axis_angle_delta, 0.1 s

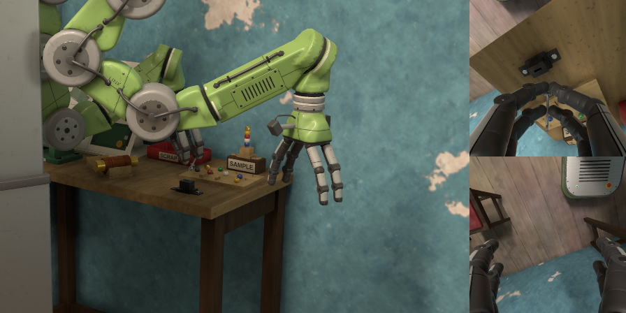R 347 -370 981, 0 0 -100, 0 100 0, 126, tips 18 -74 147, 18 74 147, -18 74 147, -18 -74 147. L 453 177 906, 28 -3 -96, 17 99 2, 0, tips 18 7 146, 18 -5 147, -18 -8 146, -18 8 146. Base. Camera -628 -1428 1395, 59 77 -24, 80 -60 3

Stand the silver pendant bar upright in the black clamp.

right position: 0.0 0.0 0.0; rotation: -0.21 -0.98 -0.03 0.1
left position: -1.3 -0.7 0.1; rotation: -0.07 -0.72 0.69 14.5; thumb: 0.0 -0.3 -0.1; index: 0.0 0.4 -0.2; middle: 0.0 0.5 -0.2; ring: 0.0 -0.5 -0.2
base: 0.0 0.0 0.0
